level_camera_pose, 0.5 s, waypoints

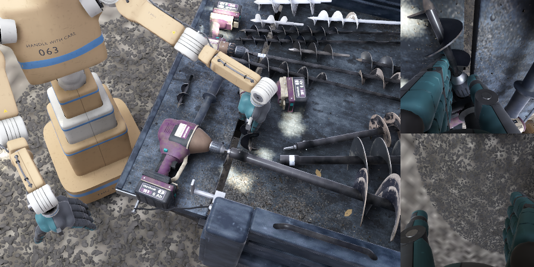R -458 1548 514, 0 100 0, 89 0 45, 156, tips 0 -96 181, 43 93 184, 14 93 184, -14 93 184, -43 93 184. L 228 1505 976, -11 97 23, -95 -17 26, 34, tips 0 13 192, 43 -47 198, 14 -47 198, -14 -47 198, -43 -47 198. Camera 1581, 2 86 51, 100 -2 0
R385887378500600500589500545156t500500500i500500500m500500500r500500500l500500500 L557876494489597523405483526034t500500500i500500500m500500500r500500500l500500500

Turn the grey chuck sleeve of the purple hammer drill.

R386887378500600500589500545156 L557879494489597523406482528055t500513501i500491499m500491499r500491499l500491499
